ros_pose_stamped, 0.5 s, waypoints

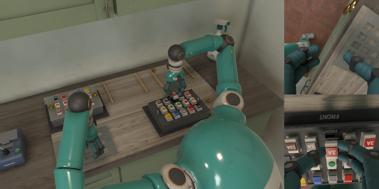R 349 -218 1019, -2 -1 -100, -50 -86 2, 17, tips 0 -17 145, 12 17 146, -12 17 146. L 394 294 1092, 1 0 -100, 100 -8 1, 41, tips 0 29 146, 12 -28 147, -12 -29 146. Base. Camera -132 641 1880, 47 -59 -66, -80 -60 -3
right_pose: {position: {x: 0.3488, y: -0.2181, z: 1.0190}, orientation: {x: 0.966, y: -0.260, z: -0.007, w: 0.008}}
right_gripper: {position: 0.0170}
right_thumb: {thumb_x: 0.0000, thumb_y: -0.0173, thumb_z: 0.1452}
right_index: {index_x: 0.0115, index_y: 0.0168, index_z: 0.1463}
right_middle: {middle_x: -0.0115, middle_y: 0.0169, middle_z: 0.1464}
left_pose: {position: {x: 0.3942, y: 0.2943, z: 1.0918}, orientation: {x: 0.734, y: 0.679, z: 0.003, w: 0.002}}
left_gripper: {position: 0.0406}
left_thumb: {thumb_x: 0.0000, thumb_y: 0.0293, thumb_z: 0.1455}
left_index: {index_x: 0.0115, index_y: -0.0283, index_z: 0.1466}
left_middle: {middle_x: -0.0115, middle_y: -0.0286, middle_z: 0.1462}
base: {forward: 0.0000, left: 0.0000, turn_left: 0.000}

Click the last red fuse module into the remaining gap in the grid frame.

right_pose: {position: {x: 0.3511, y: -0.2178, z: 1.0114}, orientation: {x: 0.967, y: -0.254, z: 0.000, w: 0.008}}
right_gripper: {position: 0.0023}
right_thumb: {thumb_x: 0.0000, thumb_y: -0.0054, thumb_z: 0.1409}
right_index: {index_x: 0.0115, index_y: 0.0077, index_z: 0.1432}
right_middle: {middle_x: -0.0115, middle_y: 0.0078, middle_z: 0.1432}
left_pose: {position: {x: 0.3942, y: 0.2942, z: 1.0917}, orientation: {x: 0.734, y: 0.679, z: 0.003, w: 0.002}}
left_gripper: {position: 0.0407}
left_thumb: {thumb_x: 0.0000, thumb_y: 0.0288, thumb_z: 0.1451}
left_index: {index_x: 0.0115, index_y: -0.0284, index_z: 0.1466}
left_middle: {middle_x: -0.0115, middle_y: -0.0287, middle_z: 0.1462}
